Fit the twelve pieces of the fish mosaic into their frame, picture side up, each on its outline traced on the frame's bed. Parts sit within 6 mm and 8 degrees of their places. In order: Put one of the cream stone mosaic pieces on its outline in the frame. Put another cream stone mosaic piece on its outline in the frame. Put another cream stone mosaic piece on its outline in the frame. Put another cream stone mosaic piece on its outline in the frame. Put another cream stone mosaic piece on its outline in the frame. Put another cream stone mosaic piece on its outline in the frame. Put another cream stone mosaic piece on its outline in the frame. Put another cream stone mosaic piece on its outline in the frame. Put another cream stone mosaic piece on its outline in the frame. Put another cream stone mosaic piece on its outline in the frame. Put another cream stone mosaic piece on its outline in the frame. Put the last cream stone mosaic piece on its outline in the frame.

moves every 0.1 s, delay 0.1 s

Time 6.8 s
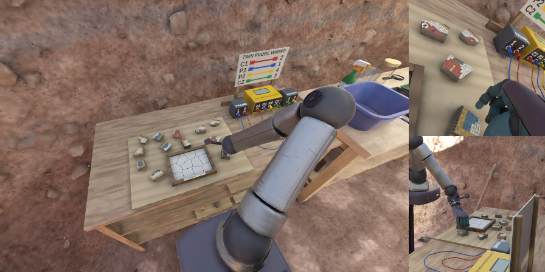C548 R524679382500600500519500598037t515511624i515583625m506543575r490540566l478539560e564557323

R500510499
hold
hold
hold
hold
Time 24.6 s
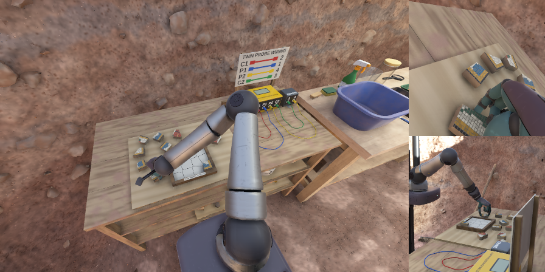C548 R437683350500600500432500574024t515519624i515572625m506544568r490540560l479540554e523574349

R501496499m500500497r500501497l500500498e479471483
R501491499e485474484
R501484499m500500497l500501498
R502477500r499501499
R507473502500496500500
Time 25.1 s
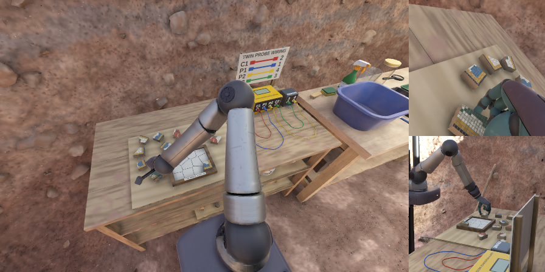C548 R437679350500600500432500574024t515519624i515572625m506544564r490541557l479541552e518563342

R514472506500491500500t501519496m500501499r499501499l500501499
R528476512500483500500
R542480517500475500500
R554487522500467500500r500501499
R561492526500462500500
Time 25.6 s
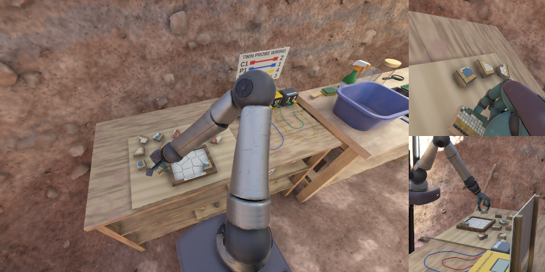C548 R448670355500600500416500554024t515519624i515572625m506545563r490542556l478542551e528550331

R564496527500460500500
R566498527499459500500e514495492
R567499526499458500500e514504501
R567500526499458500500e515511509
R565502525499460500500
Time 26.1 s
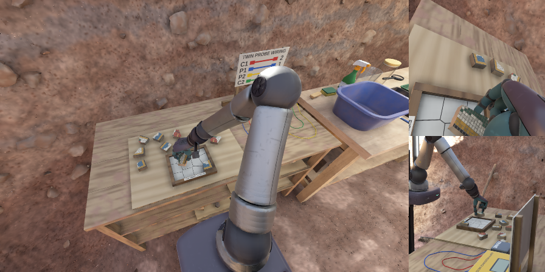C548 R474669367500600501400500499024t515519624i515572625m506545563r490543556l478542551e536548328

R561503524499463499500
R550505519499469499500
R538505514499477499500
R522504508499486500500
R511502504500493500500
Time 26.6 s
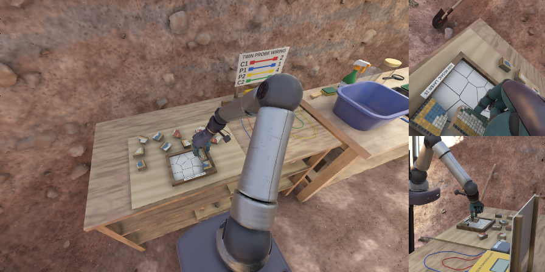C548 R494671375500600500409500459024t515519624i515572625m506545563r490543556l478542551e541555333

hold
hold
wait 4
R499499499
hold
hold
